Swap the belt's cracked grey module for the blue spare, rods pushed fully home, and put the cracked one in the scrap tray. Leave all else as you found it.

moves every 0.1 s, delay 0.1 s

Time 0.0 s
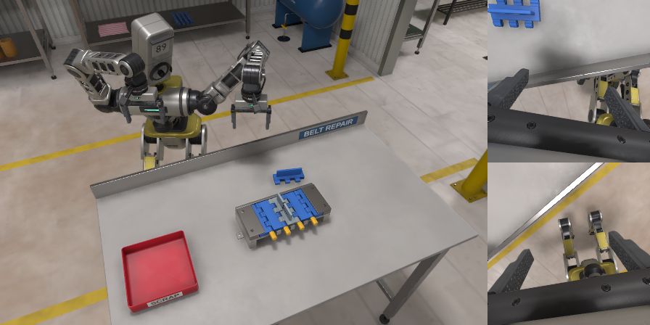C545 R415684483500600500400500503110e356648520 L507697491500600500400500503110e513660561

hold
R500498500 L500498500
R500493500e500493500 L500493500e500493500
R500486500e500485500 L500486500e500485500
R500480500e500480500 L500480500e500480500
R500475500e501479500 L500476500e499478499
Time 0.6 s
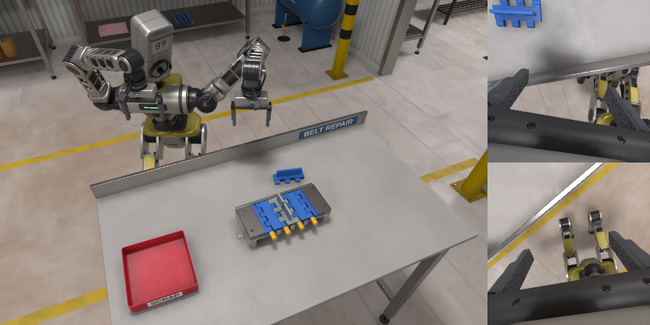C545 R415680483500600500400500503110e356645520 L507692491500600500400500503110e513657561

R500474500e502479500 L500474500e499477499
R500477500e501479500 L500476500e499478500
R500480500e500479500 L500479500e500479500
R500480500e500479500 L500480500e500480500
R500480500e500480500 L500480500e500480500
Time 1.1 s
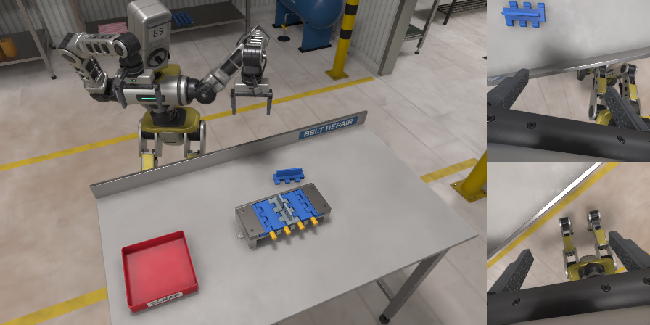C545 R415667483500600500400500503110e357634520 L507679491500600500400500503110e513645560

R500480500e500480500 L500480500e500480500
R500481500e500480500 L500481500e500480500
R500481500e500480500 L500481500e500480500
R500480500e500480500 L500480500e500480500
R500480500e500480499 L500480500e501480500
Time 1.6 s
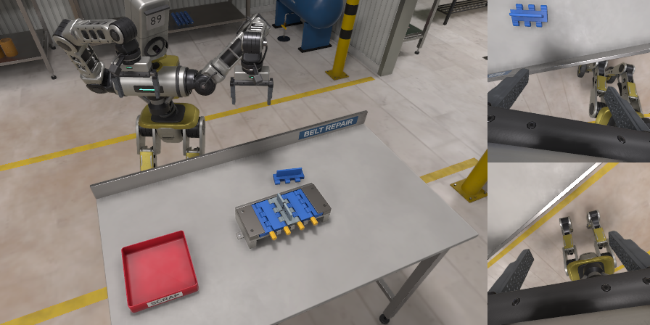C545 R415656483500600500400500503110e357623520 L507669491500600500400500503110e513634560

R500482500e499479499 L500483500e501481500
R500488500e497481499 L500488500e502483501
R500495500e498489500
R500499500 L500499500
hold
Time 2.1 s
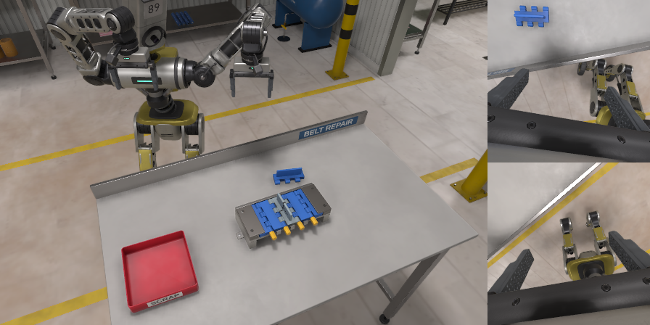C545 R415650483500600500400500503110e356613520 L507662491500600500400500503110e513625561

hold
hold
B500500502
B500500507
B500500515
B500500524
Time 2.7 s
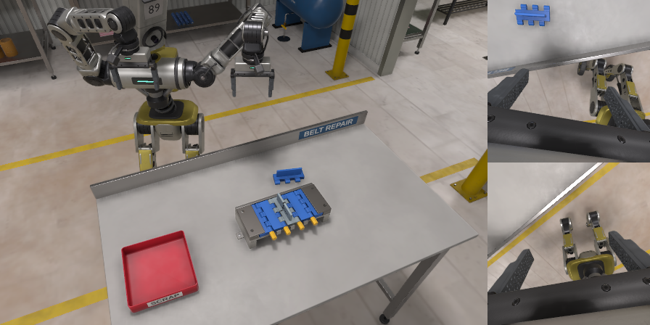C545 R416650483500600500400500502110e357614519 L508662492500600500400500502110e513625561

B500500533
L501500501 B500500540
R501500500 B500500548
B500500555
B500500561
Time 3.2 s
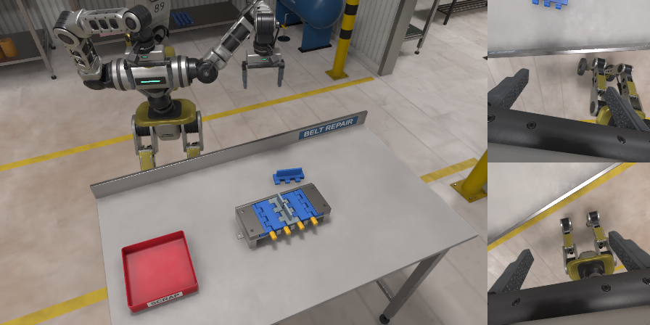C545 R429650486500600500401500487110e363614513 L518662508500600500401500487110e513625576

B500500567
B500500572
L500500501 B500500576
B500500578
B500500581
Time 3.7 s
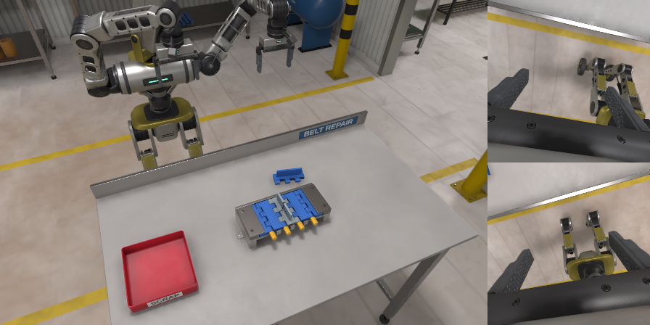C545 R450650495500600500408500462110e379614505 L530662540500600500408500462110e508625603

B500500583
B500500583
B500500583
B500500582
B500500579
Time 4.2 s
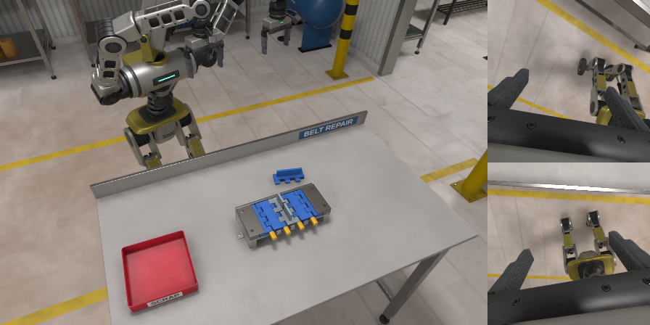C545 R470650512500600500424500435110e399614499 L533662580500600500424500435110e492626632

B500500576
B500500572
B500500567
B500500561
B500500556
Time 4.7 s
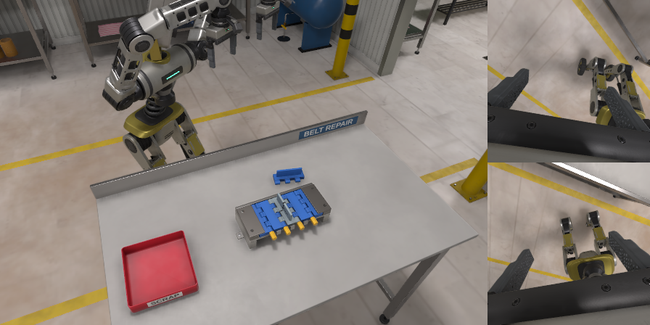C545 R483650531500600500444500417110e419614500 L525662613500600500444500417110e471626654

B500500549
B500500541
L500499499 B500500533
B500500525
L501500499 B500500517
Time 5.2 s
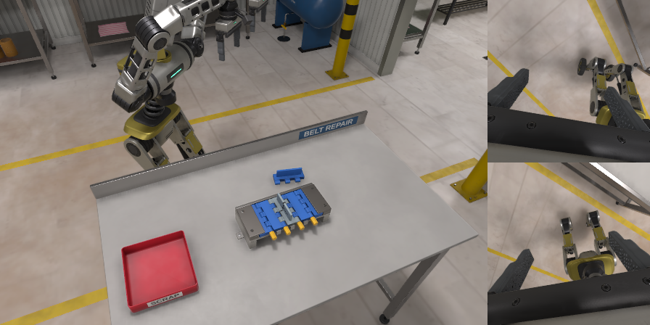C545 R488650544500600500458500409110e430614503 L516662632500600500458500409110e455625664

R500500499 B500500508
B503500507
L500500499 B511500516
B522501530
L501501500 B531501544
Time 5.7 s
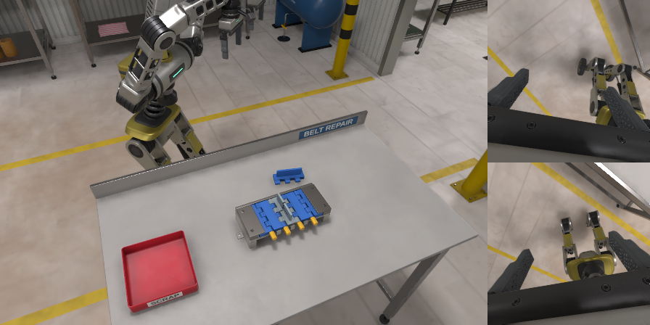C545 R491649547500600500463500407110e435614504 L515662636500600500463500407110e452625665

L501501501 B539502556
R500500501 B545502565
B550503570
B551503573
B551504573
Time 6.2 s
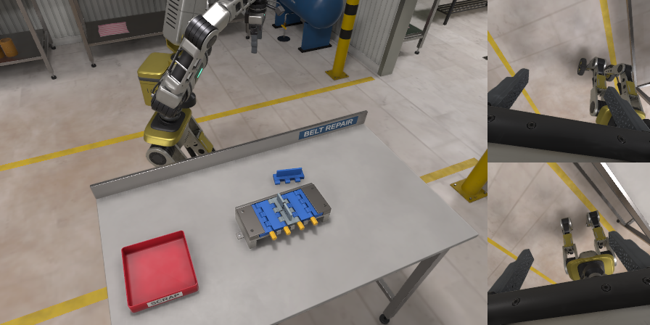C545 R516650560500600500485500401110e468614505 L519662652500600500485500401110e451625666

L499500501 B548504570
B543503563
B537502554
B529501542
L500499499 B519501528
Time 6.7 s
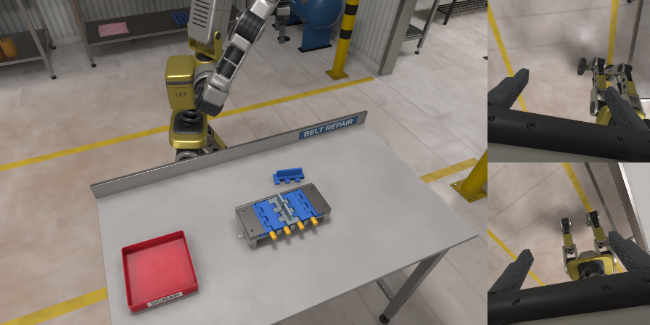C545 R537650579500600500508500400110e505614515 L518662670500600500508500400110e449626668

B509500514
R499499499 L500499499
hold
R500500499
hold
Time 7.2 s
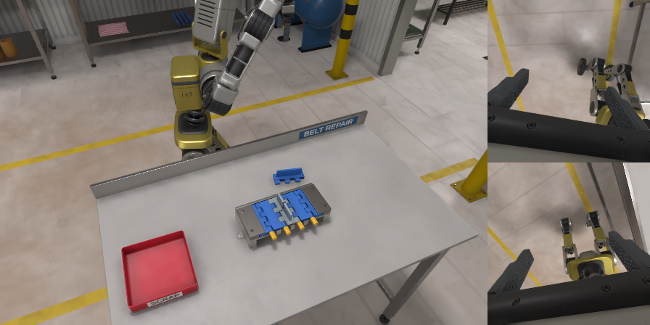C545 R540649583500600500512500401110e513614519 L518662672500600500512500401110e448625668

hold
hold
R500504493500501500460
R501509485500503500460
R501515474499506499460
R501519465499508498460
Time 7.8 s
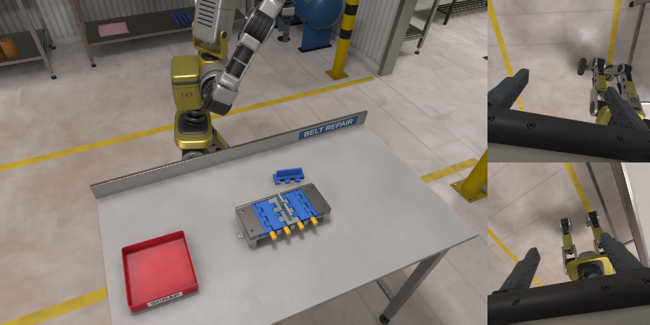C545 R540651580500600500510500401073e513613515 L518662672500600500512500401110e448625668

R502524458499509498464
R502526453499510499500
R502527451499510499500e500508452
R501527451499510498500e504515451
R502526451498511498500e503518452
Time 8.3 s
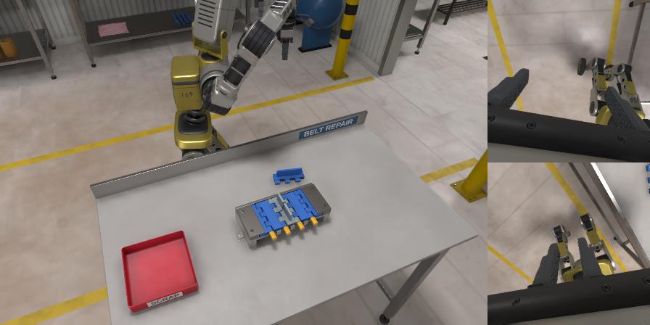C545 R541664557503600498493498400028e513614491 L518662672500600500512500401110e448625668

R502525450498511498500e503522453
R502525450498511499500e497523455
R502524450499511499500e495527456
R501522450499511498500e493532456
R502522449498511498500e489532458
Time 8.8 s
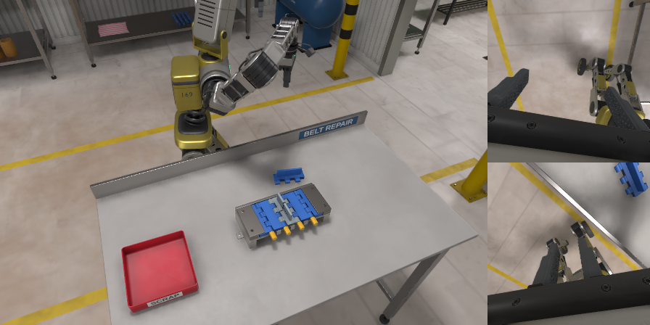C545 R542678530506600495473497404028e513626466 L518662672500600500512500401110e448625668

R502522448498511498500
R502520448498511498500e485540462
R502519448498511498500
R502519447498511498500
R502518447498511498500
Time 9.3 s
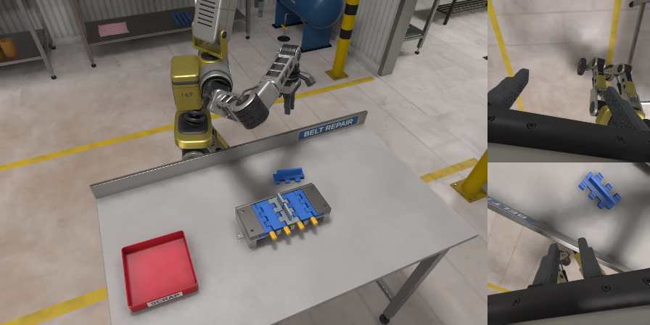C545 R544690502508599492454496411028e505647445 L518662672500600500512500401110e448625668

R502517447498512498500
R502516446498512498500
R502514448498511499500
R501510460499508499500
R501506475499505499500
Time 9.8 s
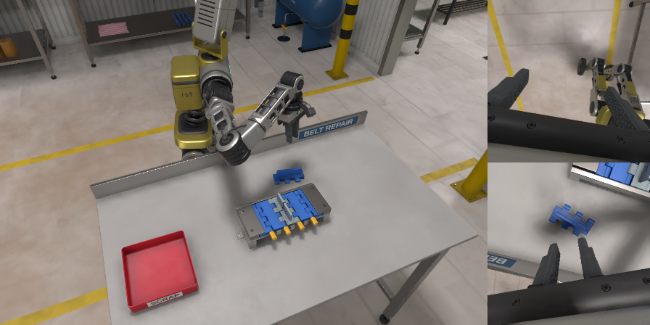C545 R544699474509599488436496423028e492672434 L518662672500600500512500401110e448625668

R502503482499504499500
R502503483499504500500e492505499 Le500500499
R501504483499504500500e491504499
R500505481499504499500e490504499
R501506473499505499500e487506498
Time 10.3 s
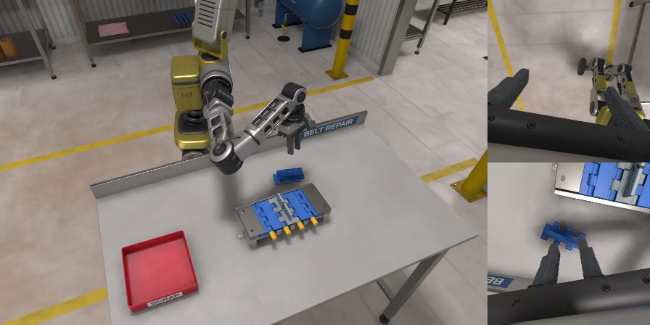C545 R545702463509599486430497429028e487679433 L518662672500600500512500401110e448625667

R502509460499508498500
R501511449499511498500
R501511445498512498500
R502510445498512498500
R502510445498512498500
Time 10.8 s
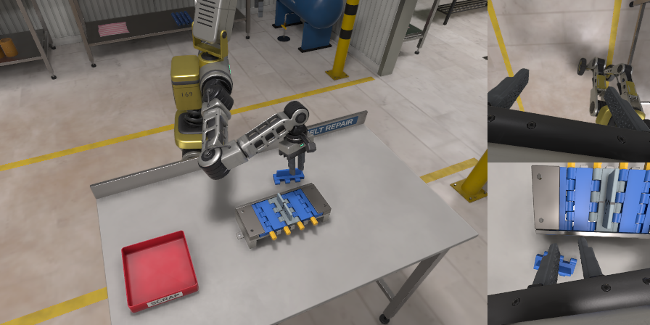C545 R546706441510598483419498442028e478684432 L518662672500600500512500401110e448625667

R502509447498512498500
R502507451498511498500e498502500
R502505460499508498500e502502500
R502504472499506498500e502501500
R501502484e501500500
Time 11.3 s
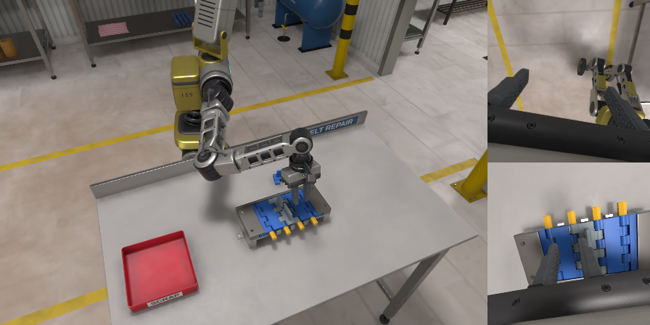C545 R546711415509597479409499459028e475685432 L518662672500600500512500401110e448625667

hold
R500500499
hold
hold
R502505495500501500500
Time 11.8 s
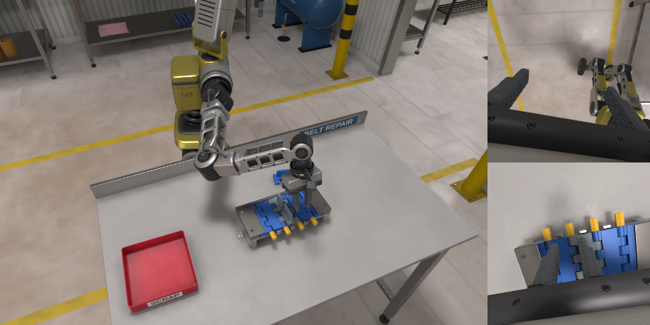C545 R547711410509597478408500461028e475685432 L518662672500600500512500401110e448625667

R504513489
R505524486
R504533487
R502534493
R500530499
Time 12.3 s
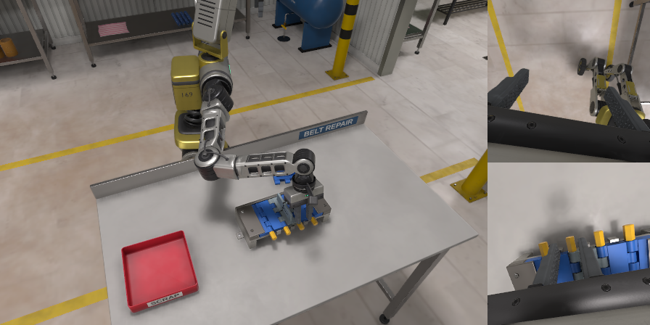C545 R548723405509597478407500462028e475685432 L518662672500600500512500401110e448625667

R500523501e495505501
R500517501
R500509501
hold
R500500500
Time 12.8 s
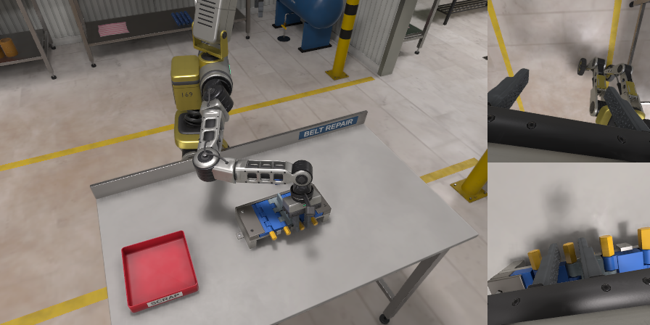C545 R548732405509597478408500462028e473686433 L518662672500600500512500401110e448625667

R500500499500500500472
hold
hold
hold
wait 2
R502499496
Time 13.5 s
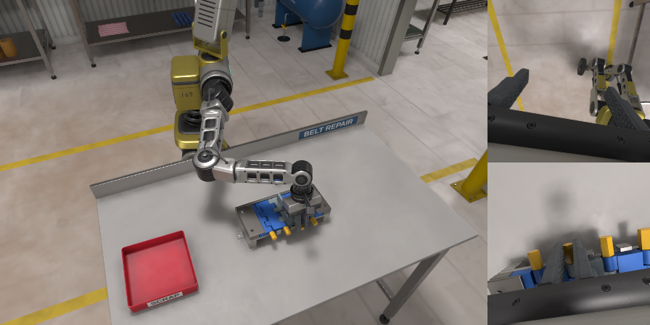C545 R548732405509597478407500462013e473686433 L518662672500600500512500401110e448625667

R505499490
R507499483
R510500475
R513500469
R515500465
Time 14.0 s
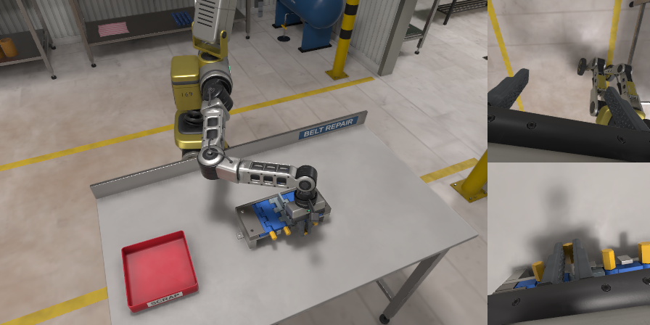C545 R551732399508598480407500462013e477684432 L518662673500600500512500401110e448625667

R515500464
R515500463
R515500463
R515500465
R512500471
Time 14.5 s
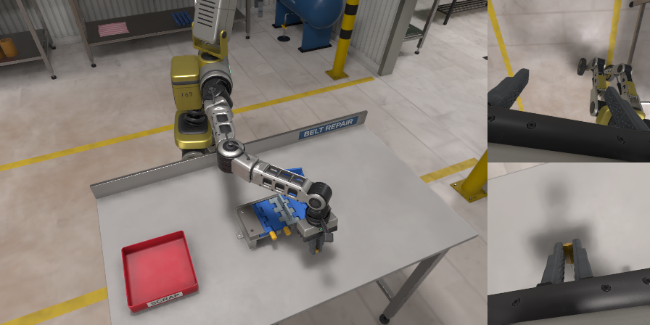C545 R558732383508598480408500462013e491678433 L518662673500600500512500401110e448625667

R509500477
R506500485
hold
hold
hold
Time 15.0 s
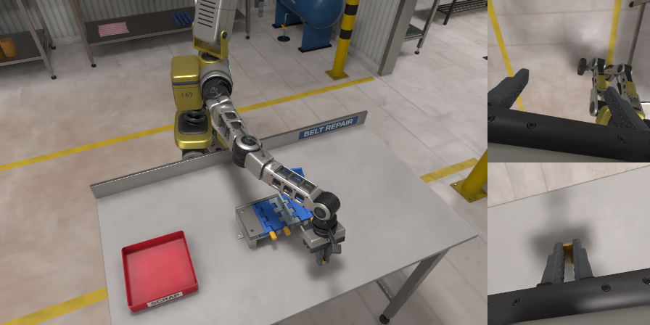C545 R561732375509597478407500462013e503675437 L518662672500600500512500401110e448625667

hold
R500505500
R500510500499500499500
R500516500498500499500
R500520499498500499500
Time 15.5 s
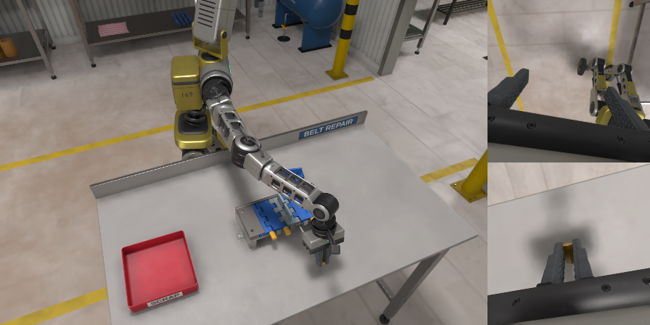C545 R561735375510597477407500462013e502676436 L518662672500600500512500401110e448625667

R500518500498500499500
R500514500
R500511500
R500509500
R500505500
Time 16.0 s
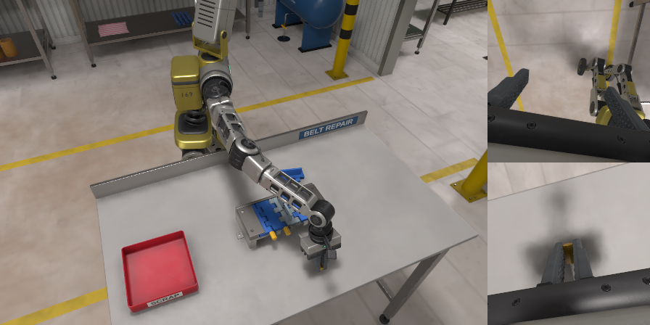C545 R561743375511596475407500462013e501678436 L518662672500600500512500401110e448625667

hold
hold
R500500500500500500519
hold
hold
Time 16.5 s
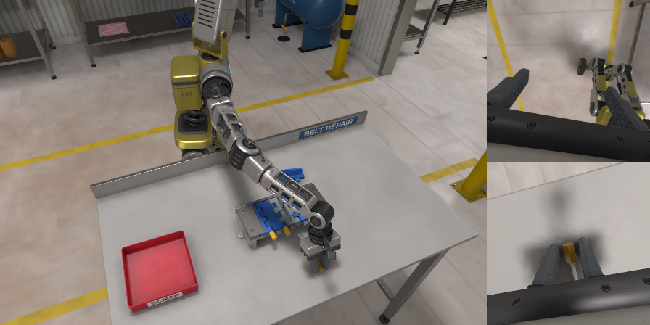C545 R561744375511596475407500462032e502678436 L518662672500600500512500401110e448625667

hold
R500499500
R500493500
R499486501
R495476504
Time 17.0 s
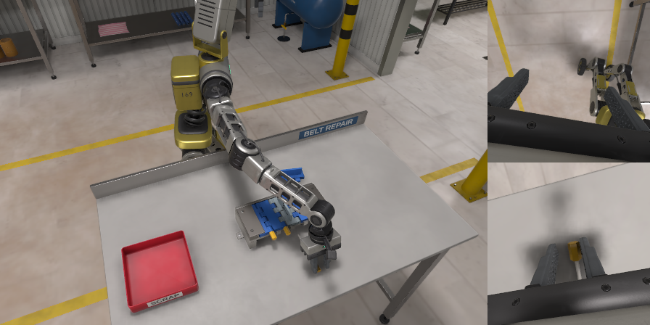C545 R561742375511596475407500462032e501678436 L518662672500600500512500401110e448625667

R489471510
R478474520501500501500
R468481528502500501500e450519494
R464485531502500501500e451524497
R466488530502500501500e459522501
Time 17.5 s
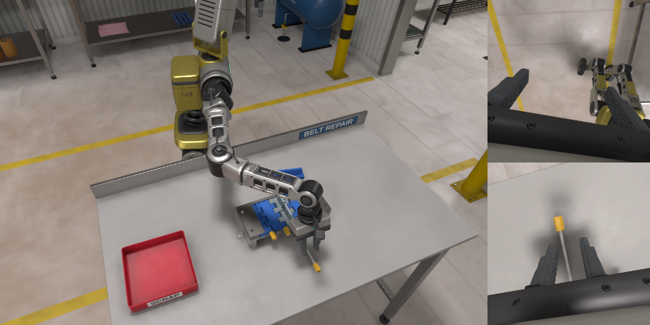C545 R550729385510597476407500462032e484681432 L518662672500600500512500401110e448625667

R473494526e468516503
R480501522501500501496e478512503
R487509518
R492513515
R494514512
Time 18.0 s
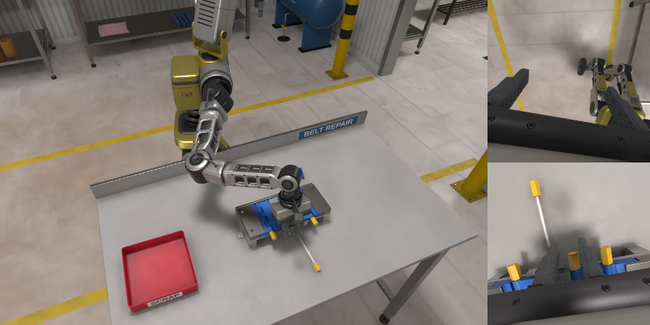C545 R539729397509597477407500462028e468690434 L518662672500600500512500401110e448625667

R496511510
R498507506501500500500
hold
hold
hold
R500500500500500500472
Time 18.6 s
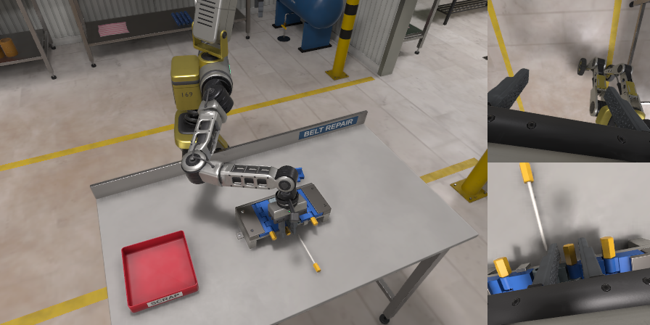C545 R537733400509597478407500462028e464691434 L518662672500600500512500401110e448625667

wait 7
R499500500
hold
hold
hold
R502500495
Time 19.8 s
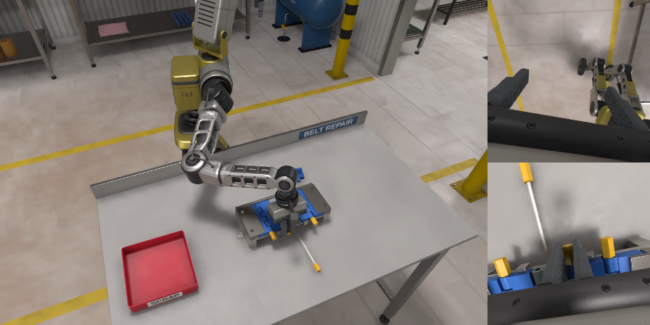C545 R537733400509597478407500462013e464691434 L518662672500600500512500401110e448625667

R504500489
R507499482
R511500473e516495497
R514500467e523493496
R515500463
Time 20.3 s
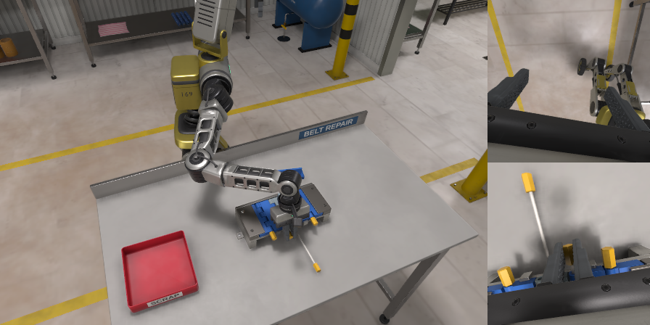C545 R539733395508597479407500462013e468689433 L518662673500600500512500401110e448625667

R515500462
R515500463
R513500469
R510499476
R506499485
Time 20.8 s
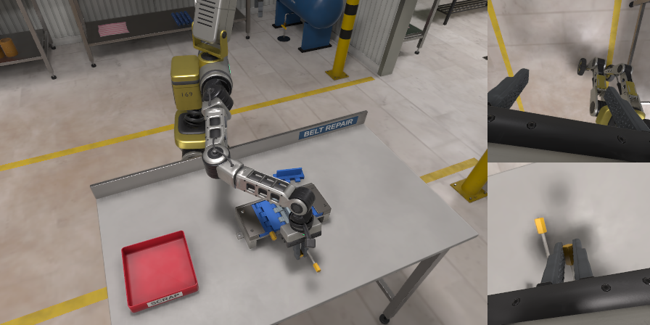C545 R545733379508598480408500462013e482682432 L518662673500600500512500401110e448625667

hold
hold
hold
R502500497
R501500498499500499523
R501501499
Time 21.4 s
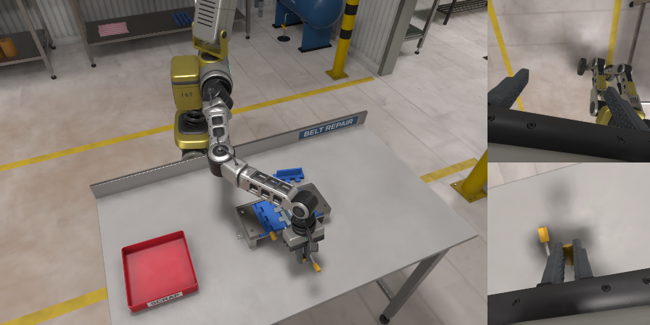C545 R546733377509597479408500462013e484681432 L518662673500600500512500401110e448625667

hold
hold
hold
hold
R500498500
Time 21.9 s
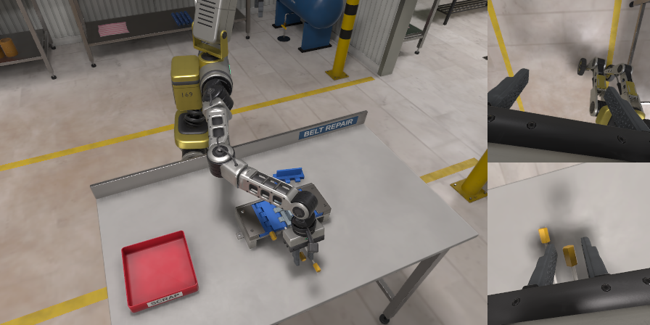C545 R547733377509597478408500462036e484681432 L518662672500600500512500401110e448625667

R499492500
R499485501
R498477509502500501500
R497472520504500502500
R494477536508500504500
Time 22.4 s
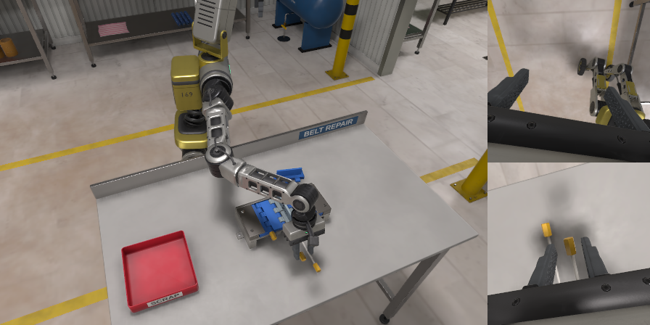C545 R546725379509598480408500462036e483681432 L518662672500600500512500401110e448625667

R492487549511500505500e491509500
R490493555512500505500
R489496556511500504500
R486502553508500503500
R485508548504500502500e476508502
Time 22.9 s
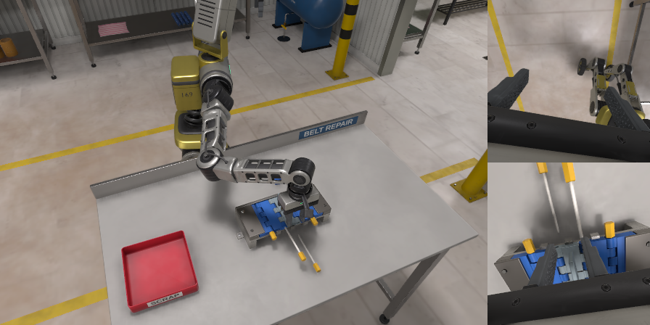C545 R541719406501600497408500462036e477685432 L518662672500600500512500401110e448625667

R487512537e477502502
R490513527502500501500e481498502
R494514517e488495501
R496513509
R498508504
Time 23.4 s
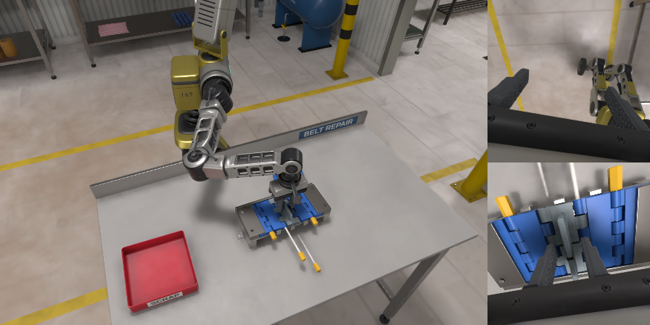C545 R535726421500600500407500462036e466686433 L518662672500600500512500401110e448625667

hold
hold
R500500500500500500470
hold
hold
hold
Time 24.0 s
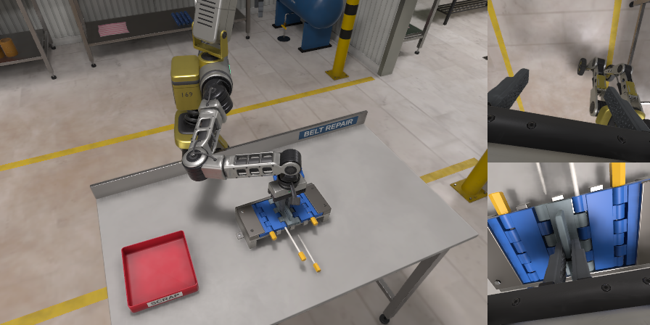C545 R535727421500600500408500462007e465686433 L518662672500600500512500401110e448625667

hold
R500500500500500500497
R500500500500500500504
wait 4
R500495500
R500489500
R500484500e501493499
R499481499e499489499
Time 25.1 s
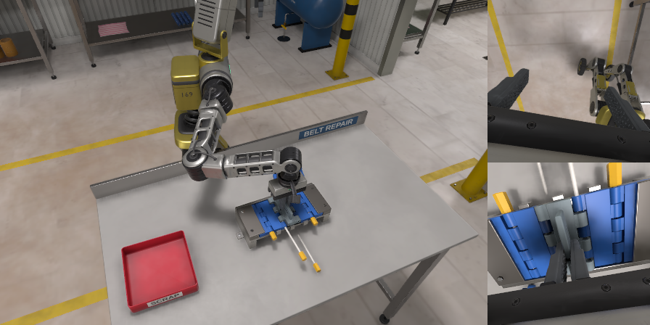C545 R535724421500600500408500462007e466686433 L518662672500600500512500401110e448625667

R492477496500502500500e495489500
R484476493500503500500e489489501
R470486486500506500500e476487504
R458497480500509500500e463484509 Le500501500
R452501476500510500500e457478514
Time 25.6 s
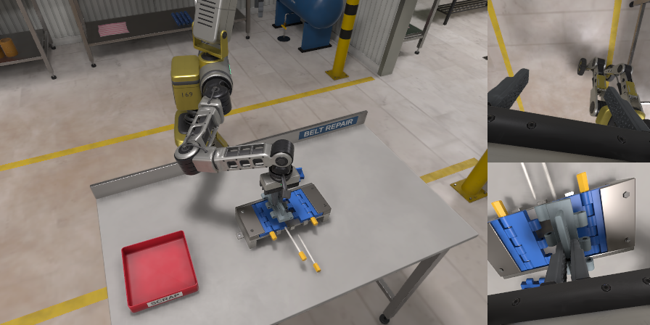C545 R526715417500600500405500468007e460680434 L518662672500600500512500401110e448625667

R451502476500510500500e461475516
R452501477500510500500
R452501477500510500500
R452502476500510501500
R452503476500509501500
